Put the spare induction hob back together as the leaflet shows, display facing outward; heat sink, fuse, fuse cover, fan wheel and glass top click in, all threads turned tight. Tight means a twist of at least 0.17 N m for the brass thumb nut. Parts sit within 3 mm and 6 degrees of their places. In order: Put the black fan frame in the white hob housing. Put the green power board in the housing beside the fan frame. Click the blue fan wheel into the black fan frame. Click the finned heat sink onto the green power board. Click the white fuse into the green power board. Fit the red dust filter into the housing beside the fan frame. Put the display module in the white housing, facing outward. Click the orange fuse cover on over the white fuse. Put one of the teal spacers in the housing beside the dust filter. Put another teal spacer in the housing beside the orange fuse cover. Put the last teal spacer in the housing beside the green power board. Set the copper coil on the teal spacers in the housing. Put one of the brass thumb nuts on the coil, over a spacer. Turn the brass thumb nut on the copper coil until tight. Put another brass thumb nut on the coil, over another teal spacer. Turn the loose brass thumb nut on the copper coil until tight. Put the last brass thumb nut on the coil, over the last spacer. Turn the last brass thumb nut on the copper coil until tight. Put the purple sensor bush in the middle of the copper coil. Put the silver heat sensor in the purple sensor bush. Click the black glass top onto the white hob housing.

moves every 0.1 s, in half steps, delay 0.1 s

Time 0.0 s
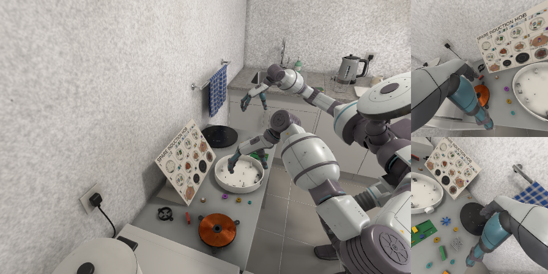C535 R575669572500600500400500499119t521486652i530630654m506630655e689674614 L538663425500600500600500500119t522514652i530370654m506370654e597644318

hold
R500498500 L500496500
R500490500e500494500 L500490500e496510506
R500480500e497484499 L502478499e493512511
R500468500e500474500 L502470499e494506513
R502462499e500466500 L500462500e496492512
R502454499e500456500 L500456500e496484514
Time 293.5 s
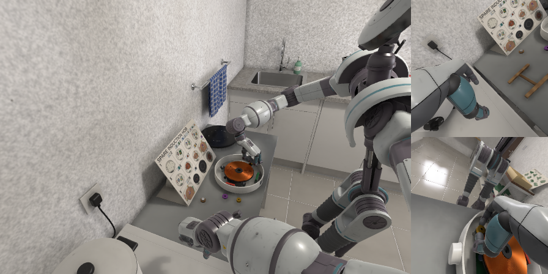C535 R558720496499600499568500427011t524534633i526576636m509554592e630649568 L482689355500600501577500436050t521490653i521394655m508446593e574584265

R498500505498610501500
R501498506496614502500i501496499m500500496
R503498505496608502500m500500496
R500498504496600502500m500500496e599478522
R499500503497592504500t501505499i500493497m500500496
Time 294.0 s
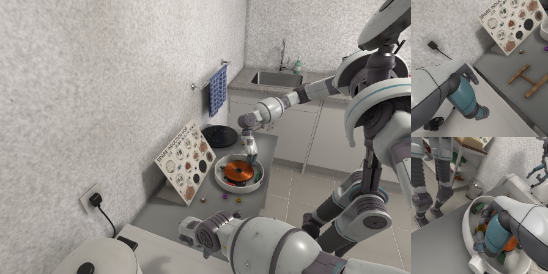C535 R557720497501600500488501401008t524537632i527577636m509554587e653648574 L482689355500600501577501436050t521490653i521394655m508446593e574584265

R502500504497584504500m500500496
R504500503497580504500m500500496
R504502503497578504500
R503502501499576503500t502504499i501494497m500501498
R504502500499576503500
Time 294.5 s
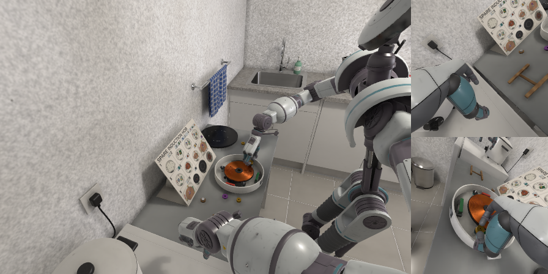C535 R557720498501600500423500436007t523537633i526576636m509554581e671647575 L482689355500600501577501436050t521490653i521394655m508446593e574584265

R504502500499582503500
R504502500501592502500m500501499
R504500500501600502500
R504500500503608501500e513622386
R504500498503614501500
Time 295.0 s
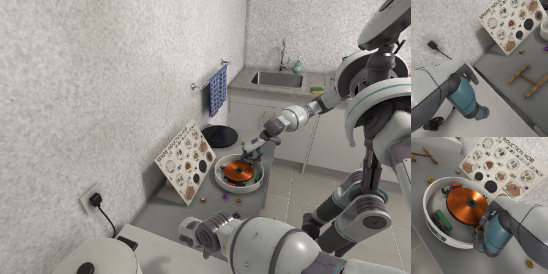C535 R558720499500600498400500507008t524537633i526576635m509555579e682665561 L482689355500600501577501436050t521490653i521394655m508446593e574584265

R504500498502616499500e467626350
R504500498504616498500
R501500497505616497500e428600337
R502502495505600496500t501504499i501496498
R500502496503558496500
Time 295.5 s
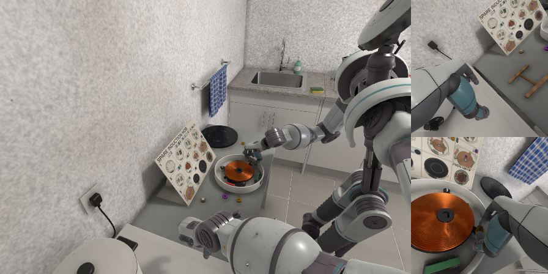C535 R559720498498600497453501588009t524536633i527575635m509556579e674694524 L482689355500600501577501436050t521490653i521394655m508446593e574584265

Rt501503499i500497499m500500502
R500502500504504498500
Rm500499503
hold
Rt501502500i500498499m500500501
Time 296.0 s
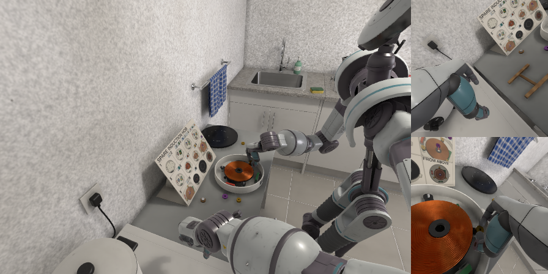C535 R559720498499600499477501597008t524537633i526576635m509555581e668699513 L482689355500600501577500436050t521490653i521394655m508446593e574584265

Rt500501500i500499500m500501499
R500500500t500499500i500501500
hold
Rt500498500i500501500
Rt500498500i500502500
Rt500496500i499504500
R500500500500506500500t500498500i499504500m500499501e501510473
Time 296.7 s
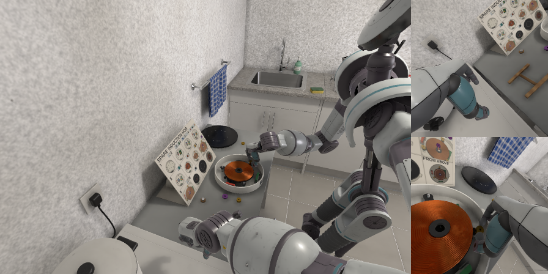C535 R559720498499600499477501597012t524534633i526578635m509556581e668699513 L482689355500600501577500436050t521490653i521394655m508446593e574584265

R500500500500492500500t501500500i499504500m500499506e514508478
R500500500500452500500i500502500m500499509e541482540
R497500504503414501500
R500500504501398502500m500500505e565424644
R501502502498394501500m500500503
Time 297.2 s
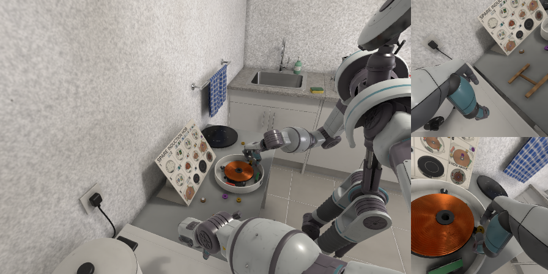C535 R558719498500600500450500587015t524533633i526582635m509554589e675696520 L481689354500600501577501436050t521490653i521394655m508446593e574584265

R498500501496394502500
R497498499496394502500m500500501e530380645
R497498499496394502500m500500501
R498500501496398502500
R500502500494404501500
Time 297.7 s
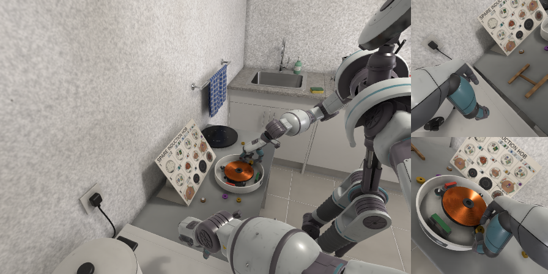C535 R557720498500600502401500511014t525533633i526582635m509554592e682670556 L482689355500600501577501436050t521490653i521394655m508446593e574584265

R499500503494410501500
R499500503496416500500t499500501
R499502503496420500500
R498502501496432500500
R497502504496460500500t499499501
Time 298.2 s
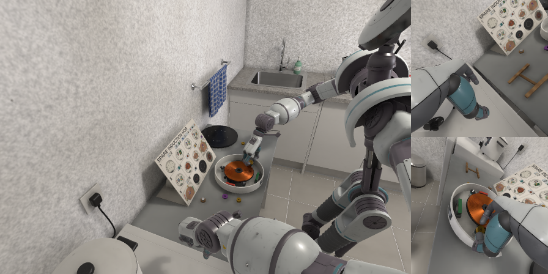C535 R557719498499600501422500437013t525535633i526582635m509554593e672649574 L482689355500600501577500436050t521490653i521394655m508446593e574584265

hold
R501502502t499499501
R501502502498498501500
Rt499498501
hold
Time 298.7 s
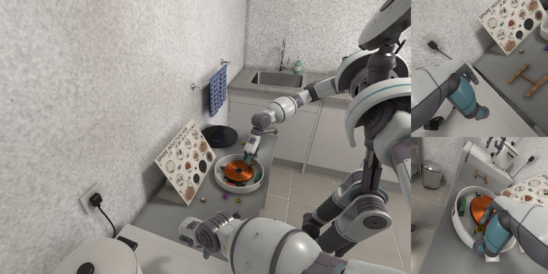C535 R557719498499600499435499424013t524535633i526582635m509554593e669646575 L482689355500600501577501436050t521490653i521394655m508446593e574584265

R500502500500502500500t499501501i500497500
R501502502500508500500t500504500i501495500
R501502502500512500500i500495500
R501502502498510501500t501499500i501495500
Rt500499499i500499499
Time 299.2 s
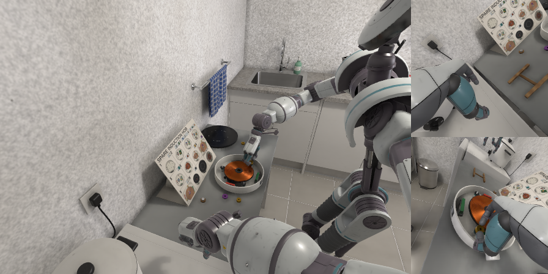C535 R557719498499600500431499428008t524538633i526578636m509554593e670646575 L482689355500600501577500436050t521490653i521394655m508446593e574584265

R500502500500500500500t501501499i501497498m500500498
Rt501503499i501496498
Ri500497499m500500497
R500502500500506500500i500497499
R501502502500526500500
